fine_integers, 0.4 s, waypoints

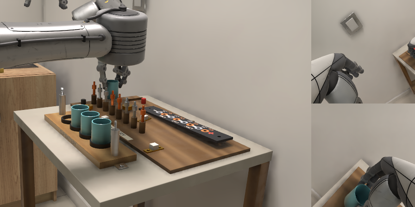R 665 104 74, -1 0 -100, 99 16 -1, 37, tips 14 23 134, 26 76 136, 7 76 135, -11 45 61. L 540 342 305, 0 0 -100, -100 0 0, 104, tips 9 10 133, 25 -112 135, 6 -113 135, -11 -113 131. Base. Camera 111 -868 343, 58 76 -28, 81 -59 7
66517,10433,7444,-20339,-23832,53,3669,1406,2316,13412,2567,7569,13579,651,7641,13499,-1080,4515,6121,54006,34247,30454,22197,-22195,-18,10370,876,1001,13306,2488,-11244,13485,650,-11260,13531,-1132,-11317,13131,0,0,0

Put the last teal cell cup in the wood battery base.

62076,7421,14046,-20452,-23890,78,2226,1506,4016,13012,2478,6461,13280,654,6928,13286,-1080,4715,6021,53943,34283,30484,22209,-22208,-10,10370,876,1001,13306,2488,-11244,13485,650,-11260,13531,-1132,-11317,13131,11,66,-4
